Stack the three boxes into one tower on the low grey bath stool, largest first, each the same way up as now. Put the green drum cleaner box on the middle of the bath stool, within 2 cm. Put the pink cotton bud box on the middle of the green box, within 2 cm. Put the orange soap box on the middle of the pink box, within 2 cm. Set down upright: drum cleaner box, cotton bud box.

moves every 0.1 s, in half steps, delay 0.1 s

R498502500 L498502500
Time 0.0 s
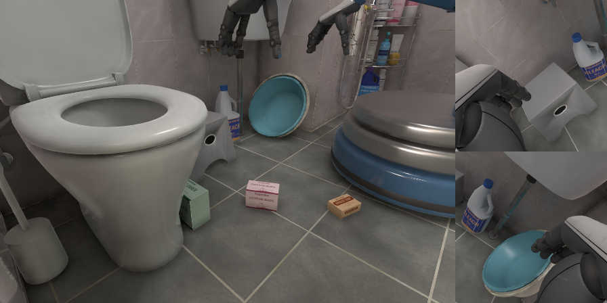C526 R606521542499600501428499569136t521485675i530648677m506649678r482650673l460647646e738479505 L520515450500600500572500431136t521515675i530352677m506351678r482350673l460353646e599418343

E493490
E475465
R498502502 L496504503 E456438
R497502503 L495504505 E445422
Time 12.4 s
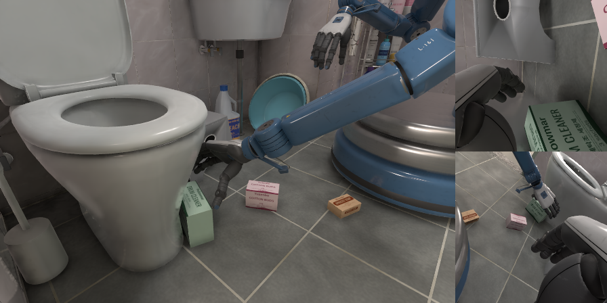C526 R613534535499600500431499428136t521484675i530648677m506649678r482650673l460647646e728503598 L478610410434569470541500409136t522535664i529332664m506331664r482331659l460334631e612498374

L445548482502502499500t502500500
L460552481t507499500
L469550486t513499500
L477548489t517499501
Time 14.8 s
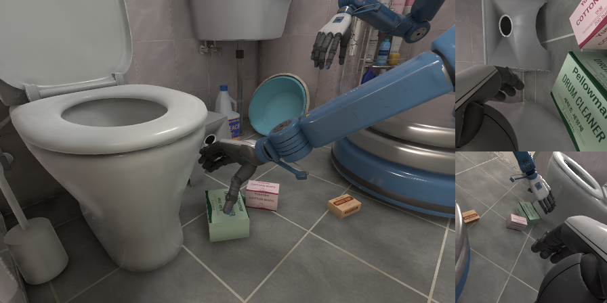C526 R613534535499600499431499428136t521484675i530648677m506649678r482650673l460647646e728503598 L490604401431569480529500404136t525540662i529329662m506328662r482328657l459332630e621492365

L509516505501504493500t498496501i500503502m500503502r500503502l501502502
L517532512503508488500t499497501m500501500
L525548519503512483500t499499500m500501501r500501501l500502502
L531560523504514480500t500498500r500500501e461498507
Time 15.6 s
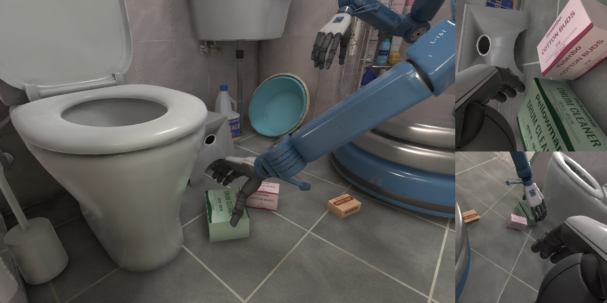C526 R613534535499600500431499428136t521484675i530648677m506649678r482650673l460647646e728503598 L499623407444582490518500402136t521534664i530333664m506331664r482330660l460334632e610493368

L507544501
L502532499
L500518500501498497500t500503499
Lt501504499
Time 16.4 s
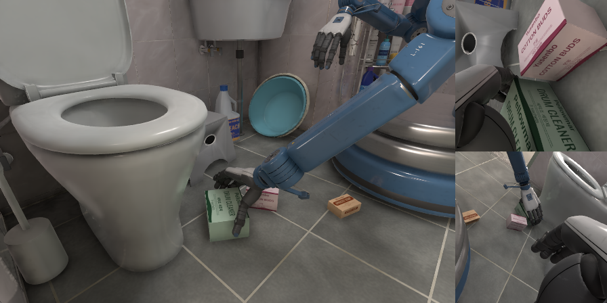C526 R613534535499600499431499428136t521484675i530648677m506649678r482650673l460647646e728503598 L500631407447584489518499402136t520535663i529332663m506331665r482330660l460334632e606497375

L502506504t502501499m500505504r500506504l500506505
Lr500506504l500506505
Lm500505504r500505504l500505504
Lm500505504r500505503l500504503
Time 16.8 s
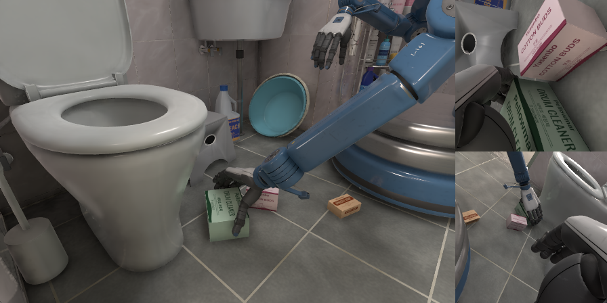C526 R613534535499600499431499428136t521484675i530648677m506649678r482650673l460647646e728503598 L500631407447584489517499402136t520533664i529332663m506336668r482336664l460341637e606497375

Lm500505504r500505503l500504503
Lm500505504r500505503l500505503
Lm500506503r500504503l500505503
Lm500506503r500504503l500505504
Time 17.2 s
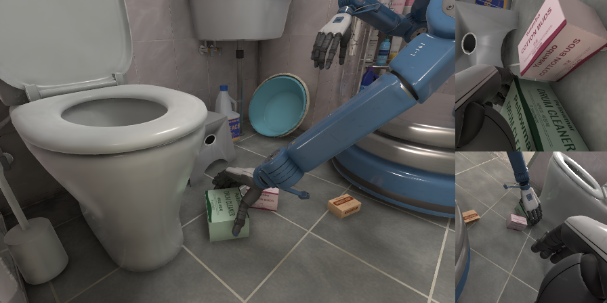C526 R613534535499600499431499428136t521484675i530648677m506649678r482650673l460647646e728503598 L500631407447584490518499402136t519532664i529332663m506342674r482342668l460347641e606497375

Lm500506503r500504503l500505504
Lt502498502i501501501m500501500r500499499l501497498
Lt502495502i500503501
Lt502496502
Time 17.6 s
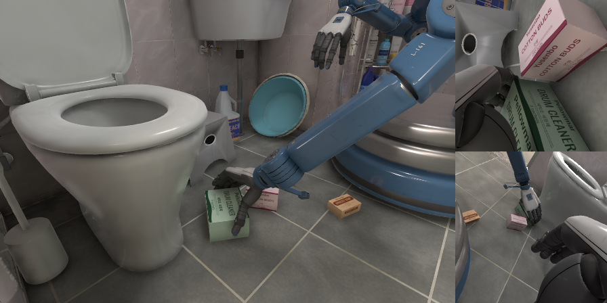C526 R613534535499600499431499428136t521484675i530648677m506649678r482650673l460647646e728503598 L500631407447584490517499402136t519530666i530332664m506345675r482344669l461350644e606497375

Lt504498501m500502500
Lt504500500m500503500l499497498
Lt505501500
hold
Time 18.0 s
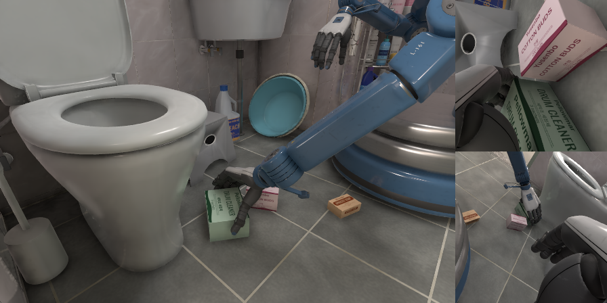C526 R613534535499600499431499428136t521484675i530648677m506649678r482650673l460647646e728503598 L501631407447584489517498402136t519528666i529334664m506345674r482343668l461349643e606497375

hold
hold
hold
L499504503
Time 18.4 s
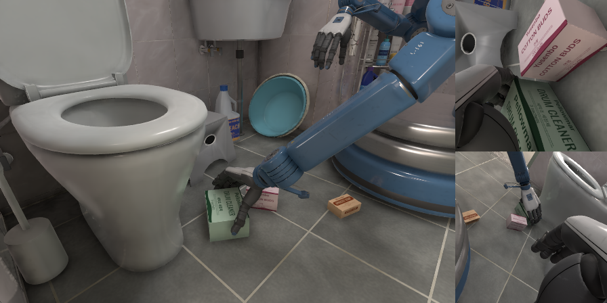C526 R613534535499600499431499428136t521484675i530648677m506649678r482650673l460647646e728503598 L500631407447584489517498402136t518528666i529334664m506345674r482343668l461348643e606497375

L499490503
L495470504504498500500
L489446510503494496500t501499501i500502502m499504502l499499499
L485430516503488492500t499496502m500502501
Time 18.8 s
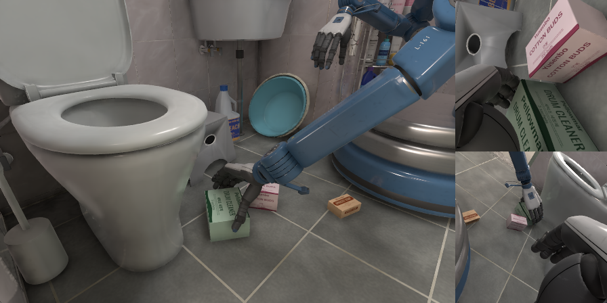C526 R613534535499600499431499428136t521484675i530648677m506649678r482650673l460647646e728503598 L500626408448584489519499402136t522528667i529334664m506346674r482343668l461348643e606495372

L485430525506484488500t499494502i500503502m500502501l499499499e455422437
L484438532507484486500t500493503i500503502m500502501l499498499e429416450
L481442535507482483500t500505499i501497499m500498500r500499500l499500500e407406463
L485458529506484484500t500502501i501500501m500501501r500503502l500505503e419424479
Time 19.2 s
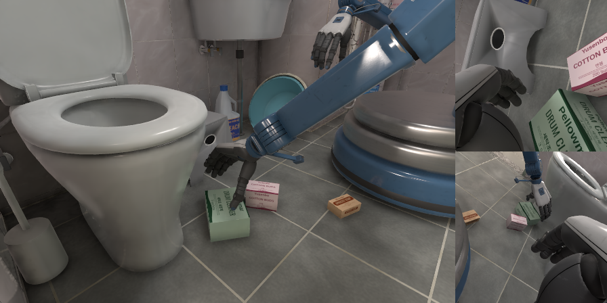C526 R613534535499600500431499428136t521484675i530648677m506649678r482650673l460647646e728503598 L497611414457589486531500405136t521522670i529338667m506349676r482343668l460351644e595477358

Lt500499502i500502503m500503502r500504503l500505503e462464494
L500500504t500495503i500504503r500505503
L496500502502500499500t500495503i500505504m500504501r500505503l500502501
L500504500t500495503i500506504m500505500r500506502l500504502
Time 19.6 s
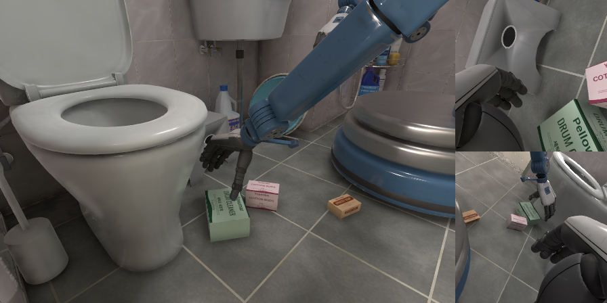C526 R613534534499600499431499427136t521484675i530648677m506649678r482650673l460647646e728503598 L496607416463592485536499407136t521522671i530339669m506352678r483347671l460355647e584467356

Li500506504r500506501l500504502
Lt500495503i500507504m500505500r500505500l500504502
Lt500495502i500507504m500505500r500504500l500505502
L500502500t500495502i500507503m500505500r500504500l500505502
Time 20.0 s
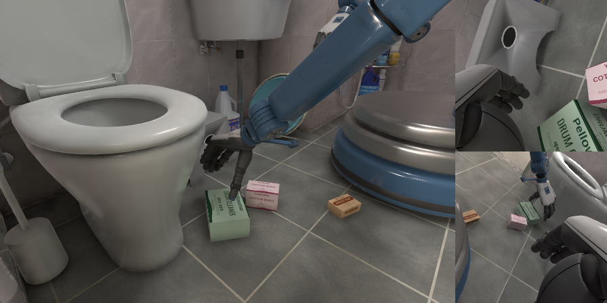C526 R613534535499600499431499428136t521484675i530648677m506649678r482650673l460647646e729503598 L496607416463592486536500407136t521517675i530346675m506358678r483355673l461363651e585468356

Lt500494502i500506503m500505500r500504500l500503501
Lt500493501i500504502m500505500r500504500l500501501
Li500503501m500505500r500504500l500504502
Li500504500m500505500r500504500l500507503
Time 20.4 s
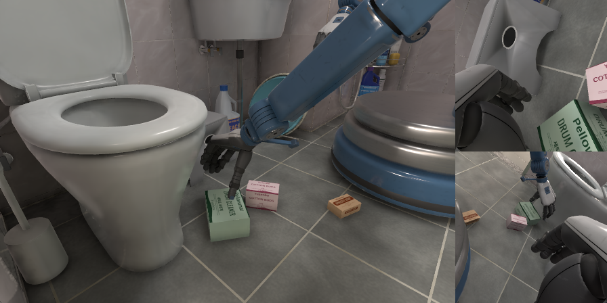C526 R613534535499600499431499428136t521484675i530648677m506649678r482650673l460647646e729503598 L496607416463592486536500407129t521510677i530354678m506364678r483360673l461367653e585468356

Li500506500m500505500r499504500l500503501
Lt500498499m500505500r499504500l500503501
Lt500496500i500505500m500505500r500505500l500503500
Lt500495500i500505500m500505500r500505500l500502500
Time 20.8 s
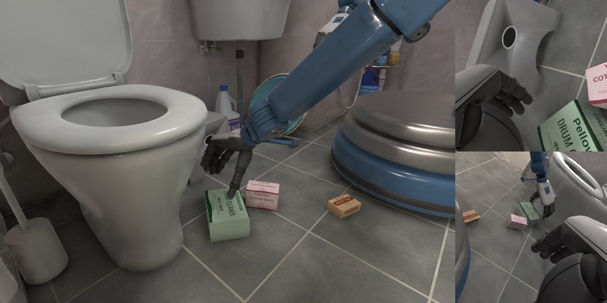C526 R613534535499600499431499428136t521484675i530648677m506649678r482650673l460647646e729503598 L496607416463592486536500407118t521505677i530361678m506371678r482365673l461375656e585468356

Lt500495500i500505500m500505500r500505500
Lt500496500i500505500m500505500r500505500l499496498
Lt500496500i500505500m500505500r500505500
Lt500496500i500505500m500505500r500505500l499491498
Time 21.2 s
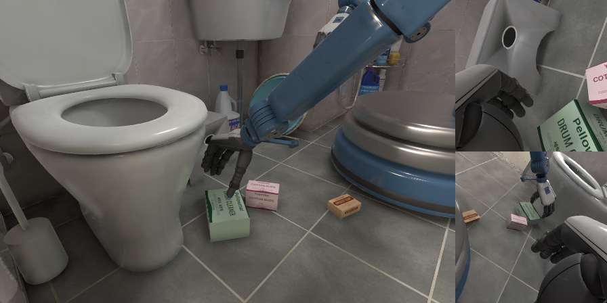C526 R613534535499600499431499428136t521484675i530648677m506649678r482650673l460647646e729503598 L496607416463592486536500407105t522499677i529368678m506377678r482372673l462381657e585468356

Lt500496500i500505500m500505500r500505500l498490497
Lt500496500i500505500m500505500r500505500
Lt500496500i500505500m500505500r500505500
Lt500496500i500505500m500505500r500505500l499496499
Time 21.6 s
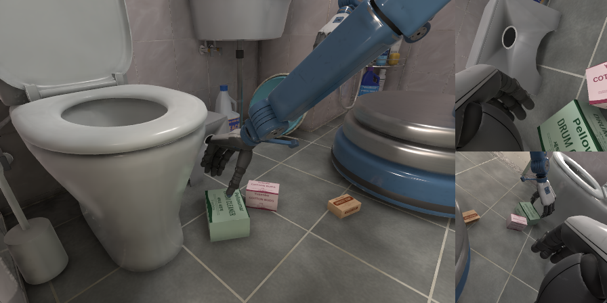C526 R613534535499600499431499428136t521484675i530648677m506649678r482650673l460647646e729503598 L496607416463592486536500407094t522494677i529374678m506384678r482378673l462376656e585468356

Lt500495500i500505500m500505500r500505500
Lt500496500i500505500m500505500r500505500
Lt500495500i501505500m499505500r500505500
Lt500495500i501505500m499505500r500505500
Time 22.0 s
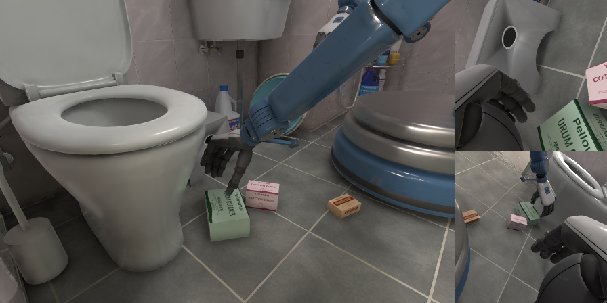C526 R613534535499600499431499428136t521484675i530648677m506649678r482650673l460647646e729503598 L496607416463592486536500407082t522489677i529381678m506390678r482385673l461372655e585468356

Lt500495500i500505500m500505500r500505500
Lt500495500i500505500m500505500r500505500
Lt500495500i500505500m500505500r500505500
Lt500495500i500505500m500505500r500505500
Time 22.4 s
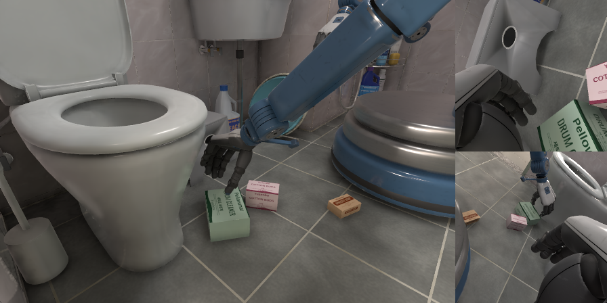C526 R613534535499600499431499428136t521484675i530648677m506649678r482650673l460647646e729503598 L496607416463592486536500407070t522483677i530387678m506397678r482391673l461372655e585468356

Lt500496500i500505500m500505500r500505500
Lt500496500i500505500m500505500r500505500
Lt500495500i500505500m500505500r500505500
Lt500495500i500505500m500505500r500505500
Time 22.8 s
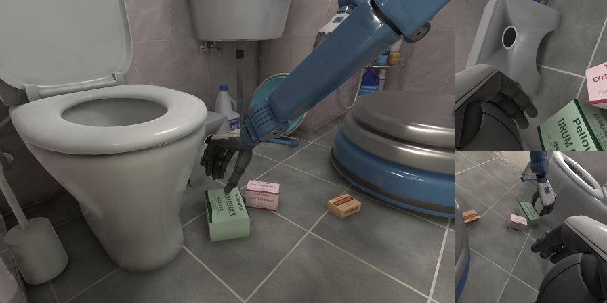C526 R613534535499600499431499428136t521484675i530648677m506649678r482650673l460647646e729503598 L496607416463592486536500407058t522478677i530394678m506403678r482398673l461372655e585468356

Lt500498500i500498500m500489500r500494500l500508501
Lt500503500i500493500m500484500r500488500l500514500
Lt500507500i500490500m500483500r500487500l500507500
Lt500510500i500489500m500487500r500488500l500497499
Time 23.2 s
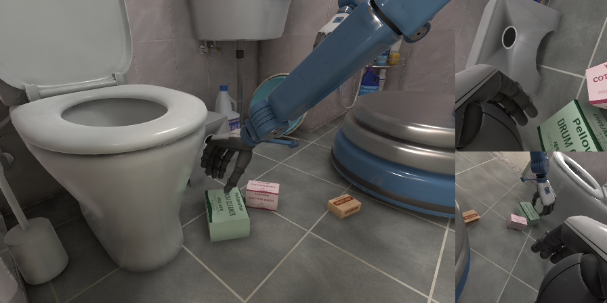C526 R613534535499600499431499428136t521484675i530648677m506649678r482650673l460647646e729503598 L496607416463592486536500407063t522476677i530391678m506392678r482391673l461384655e585468356

Lt500511500i500489500m500489500r500489500l501495500
Lt500511500i500489500m500489500r500489500l501494500
Lt500511500i500490500m500489500r500489500l501494500
Lt500511500i500490500m500489500r500489500l500492499
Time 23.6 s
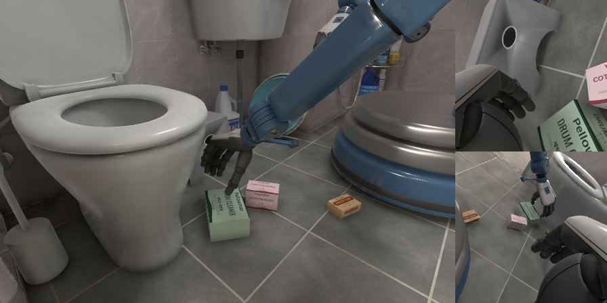C526 R613534535499600499431499428136t521484675i530648677m506649678r482650673l460647646e729503598 L496607416463592486536500407091t522490677i530377678m505377678r482376673l461376655e585468356

Lt500511500i500490500m500489500r500489500l500490497
Lt500511500i500491500m500490500r500490500l499489496
Lt500510500m500490500r500490500l499490496
Li500491500m500490500r500490500l499490495
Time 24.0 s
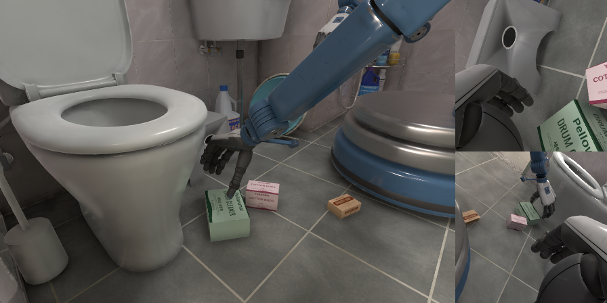C526 R613534535499600499431499428136t521484675i530648677m506649678r482650673l460647646e729503598 L496607416463592486536500407119t521504677i530364678m505363678r482362673l461363651e585468356

Lt500510498i500488498m500489499r500491499l500491495
Lt500511497i500487497m500489498r500490498l500490494
Lt500513495i500488495m500489496r500489496l500491494
Lt500512493i500491495m500489494r500490495l500490493
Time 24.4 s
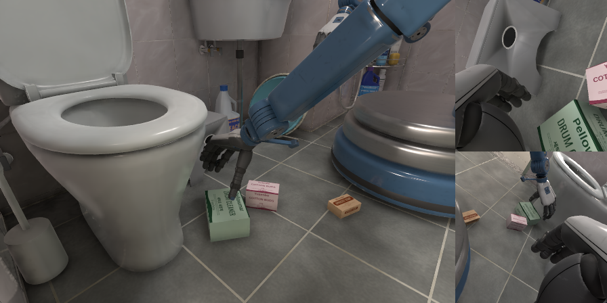C526 R613534535499600499431499428136t521484675i530648677m506649678r482650673l460647646e729503598 L496607416463592486536500407136t521517675i530349676m505349677r482349672l460351645e585468356

Lt500511494i500490494m500491494r500489493l500489492
Lt500510493i500489493m500492494r500490492l500490492
Lt497511494i500489492m500489492r500490492l499490492
Lt498512493i500489491m501489491r500490492l499490491
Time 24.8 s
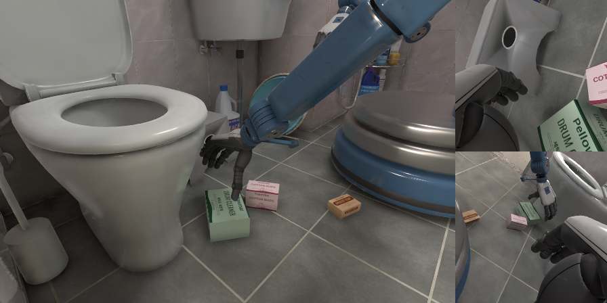C526 R613534535499600499431499428136t521484675i530648677m506649678r482650673l460647646e729503598 L496607416463592486536500407136t522531666i530336668m505337669r482335663l460338635e585468356

Lt501510491i500487489m501490490r500489491l498490490
Lt502509491i500488489m500490490r500490491l498491490
Lt501509491i500488488m500490490r500489489l497492490
Lt500508492i499494492m500492492r500491490
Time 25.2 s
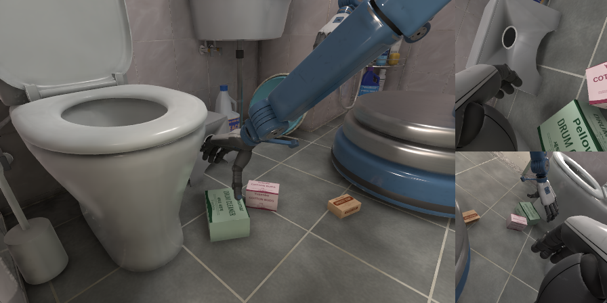C526 R613534535499600499431499428136t521484675i530648677m506649678r482650673l460647646e729503598 L496607416463592486536500407136t521545656i530321654m506323656r482322651l457325622e585468356

Lt500506494i500496495m500494494l498496494
Ll499496495
L501508497500502500500t500497502i500503504m500503504r500503504l502504505
L510520489499508503500t500492505i500507508m500508508r500507508l503508509
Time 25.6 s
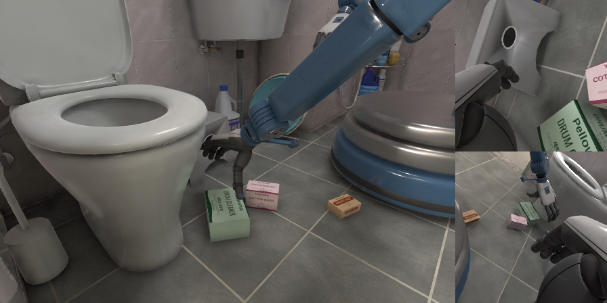C526 R613534535499600499431499428136t521484675i530648677m506649678r482650673l460647646e729503598 L496607416463592486536500407136t521552650i530316648m506315649r482315643l456322618e585468356

L521538474497516504500t500491510i500510511m500510511r500510511l503511512
L528554462498522505500t500489510i500511510m500511510r500511511l501504505e578570520
L530562461500520504500t500491508i500507506m500510509r500511510l501503503e571572533
L522564476499512503500t500497502i500507505m500505504r500506505l501503503
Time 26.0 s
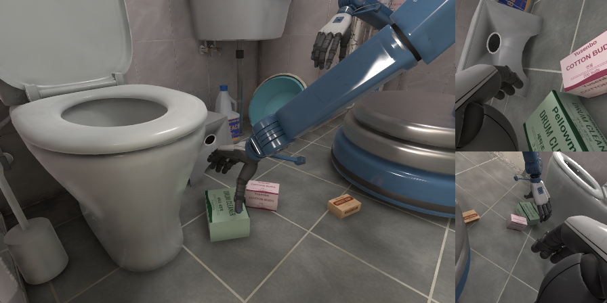C526 R613534535499600499431499428136t521484675i530648677m506649678r482650673l460647646e729503598 L501616410458590490523500403136t521540661i530328660m506328662r482327657l459332629e596478359

L507558492t500500501i500505504m500503503r500504503
L500546500t500501500
L500530500500498500500t500499500i500501501
Lt500498500
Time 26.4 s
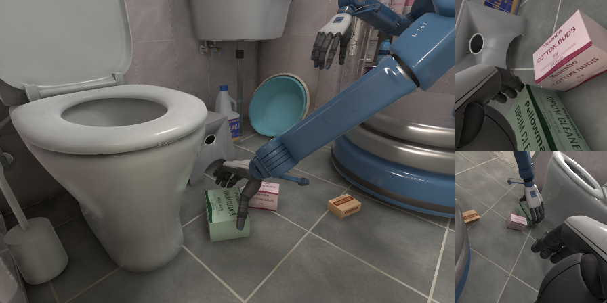C526 R613534535499600499431499428136t521484675i530648677m506649678r482650673l460647646e729503598 L503626409457590492519500402136t521537663i530334665m506333666r482332661l460335633e602490368

L500506500t500497501
Li500502501m500501500
Li500500501m499500500
Lt500498501i500502502m500503502r500503502l500504503
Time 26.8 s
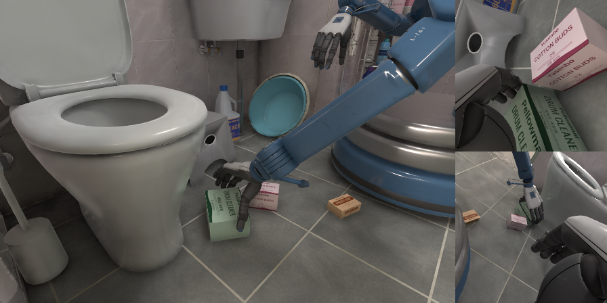C526 R613534535499600499431499428136t521484675i530648677m506649678r482650673l460647646e729503598 L503627409457590492520500402136t521534664i530334665m506333666r482332661l460335633e602491369

Lt500496503i500505504m500505504r500505504l500506505
Lt500496503i500507505r500505504
Li500506504m500505504r500505504l500503503
Lt501497502i500506504m500505504r500505504l500504503
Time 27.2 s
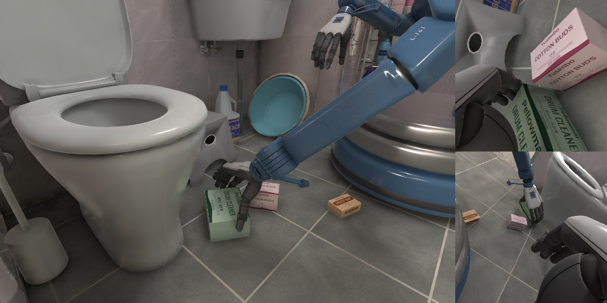C526 R613534535499600499431499428136t521484675i530648677m506649678r482650673l460647646e729503598 L503627409457590491520500402136t521531667i530339670m506338670r482337665l460341637e602491369

Lt501500500i500501501m500505504r500506504l500505503
Lt500502498i500501500m500506503r500506503l500505503
Lm500506503r500507503l500505504
Lm500506503r500506503l500505504
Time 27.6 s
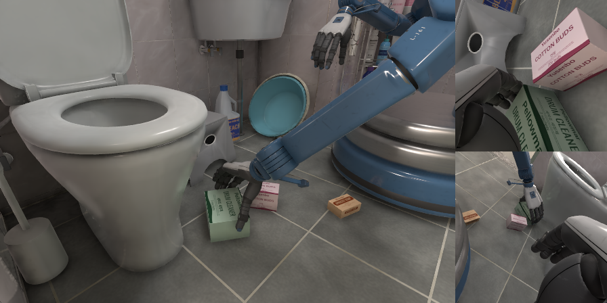C526 R613534535499600499431499428136t521484675i530648677m506649678r482650673l460647646e729503598 L503627409457590492520500402136t521531666i530341671m506345675r482345670l460347641e602491369

Lm500505503l500505504
Lm500505502r500504501l500505503
Lt500498501i500501501m500501500r500501501l500502501
Lt500492503i500504501m500501499
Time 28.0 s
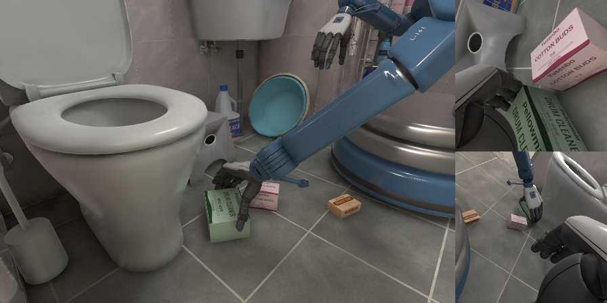C526 R613534535499600499431499428136t521484675i530648677m506649678r482650673l460647646e729503598 L503627409457590492520500402136t521532665i530341671m506350678r482350672l461355647e602491369

Lt500487505i500507503m500503500r500501501
Lt500487505i500508503m500505501r500503501
Li500508503m500507502r500505501
L500504500i500509503m500508501
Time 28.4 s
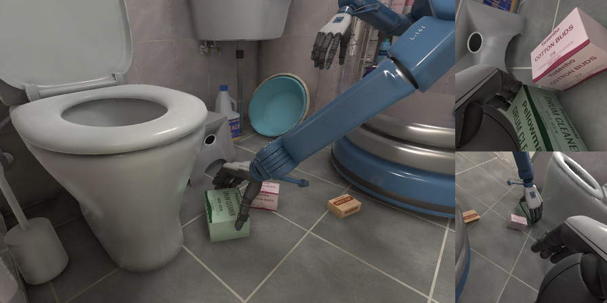C526 R613534535499600499431499428136t521484675i530648677m506649678r482650673l460647646e729503598 L503627409457590491520500402136t521524669i530343672m506349677r482349673l461357648e602491369

hold
hold
hold
Lt499494501
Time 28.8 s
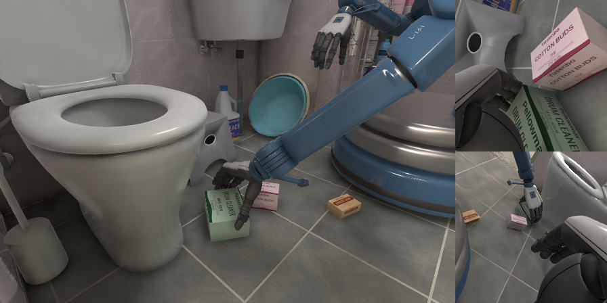C526 R613534535499600499431499428136t521484675i530648677m506649678r482650673l460647646e729503598 L503627409457590491519499402136t521524669i530345672m505350677r482350673l461357648e602490369

hold
hold
hold
L499496498
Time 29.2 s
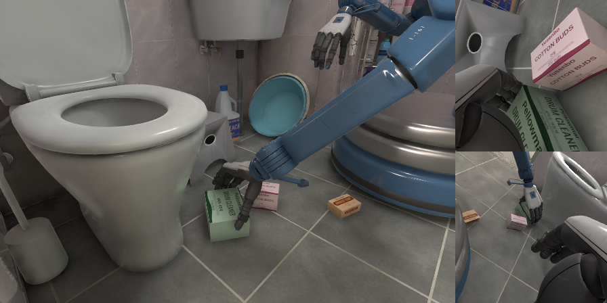C526 R613534535499600499431499428136t521484675i530648677m506649678r482650673l460647646e729503598 L503627409457590491519500402136t521524669i530345672m505350677r482350673l461357648e602491369

L499488498
L496478500
L496470500t497495501
L496460500
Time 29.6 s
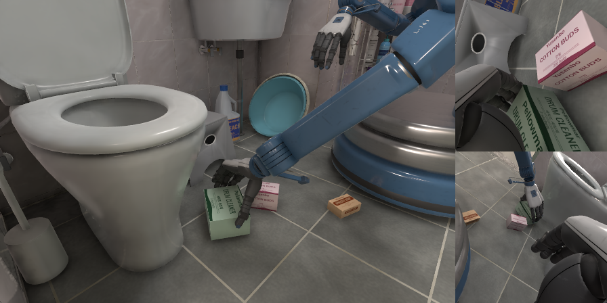C526 R613534535499600499431499428136t521484675i530648677m506649678r482650673l460647646e729503598 L503624408457590491520500402136t523525669i530345672m506350677r482351673l461357648e602488366

L495454498
L496456500
L496464500
L498480501
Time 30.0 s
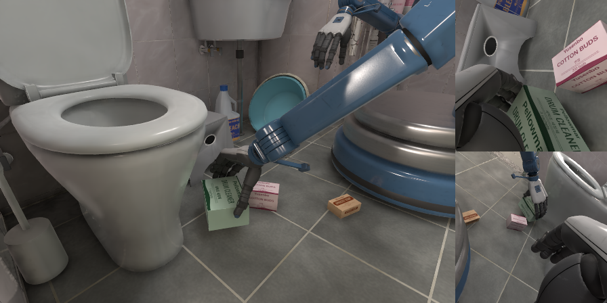C526 R613534535499600499431499428136t521484675i530648677m506649678r482650673l460647646e729503598 L502614408457590491520500402136t522525668i530345673m506351677r482351673l461357648e600480359

Lt496495501r501503501
hold
hold
L495494507501496497500
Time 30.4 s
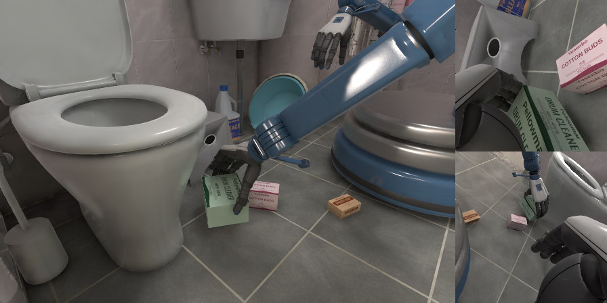C526 R613534535499600499431499428136t521484675i530648677m506649678r482650673l460647646e729503598 L501612408457590491520500402136t521526668i530346673m506351677r483351673l461356648e599477357

L489484514501492493500
L486472522502488490500
L485466529505486487500
L485458538507482481500
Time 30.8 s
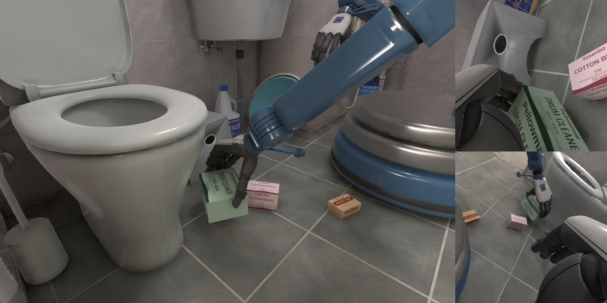C526 R613534535499600500431499428136t521484675i530648677m506649678r482650673l460647646e729503598 L500608412463592490527500404136t521526668i530346673m506351677r483351673l461356648e592471355

L483452544508478479500
L484448545509476478500
L486448544509476478500
L486448544512478479500
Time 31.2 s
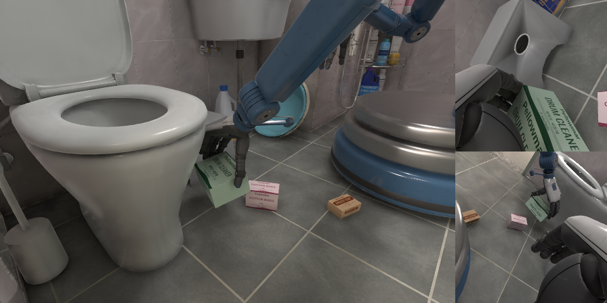C526 R613534535499600500431499428136t521484675i530648677m506649678r482650673l460647646e729503598 L497598421480597490544500410136t521526668i530346673m506351677r483351673l461356648e572454355

L487448546512478479500
L489450547514478478500
L486448544515478480500
L492450544515478480500
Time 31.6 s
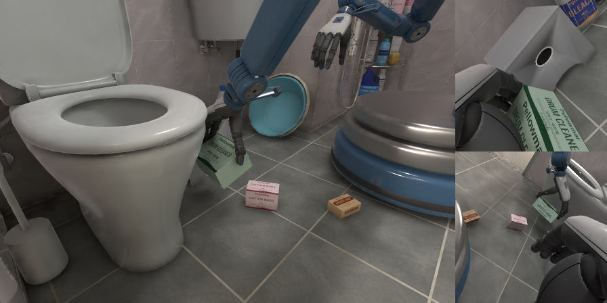C526 R613534535499600500431499427136t521484675i530648677m506649678r482650673l460647646e729503598 L496586431497600498559500419136t521526668i530346673m506351677r483351673l461356648e557439359

L491450546516478482500
L490452545518478482500
L492454544518478482500
L490456545518476482500t499494502m501506501r500503500
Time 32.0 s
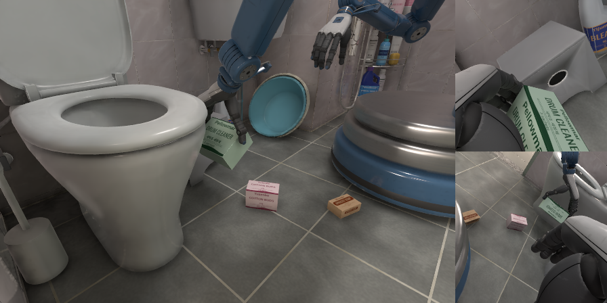C526 R613534535499600500431499428136t521484675i530648677m506649678r482650673l460647646e729503598 L495575442510599511572500431136t520526668i530346673m506351677r483351673l461356648e551430362

L489458547519476484500
L488462544520478486500
L488466544523478487500
L485470543523476487500
